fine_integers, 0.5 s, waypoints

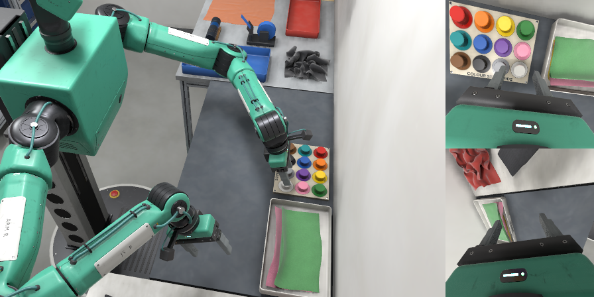R 512 -339 152, 42 0 -91, -91 -1 -42, 84. L 683 2 73, 34 0 -94, 0 -100 0, 60. Base. Camera 637 -817 1092, -13 65 -75, 98 19 0
51170,-33898,15171,-19913,19686,-4372,8424,68250,175,7275,-30924,3,-5425,6025,0,0,0

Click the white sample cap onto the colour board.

51152,-33907,15141,-19855,19620,-4411,11000,66078,2122,11975,-30948,-26,-5442,8149,28,64,0
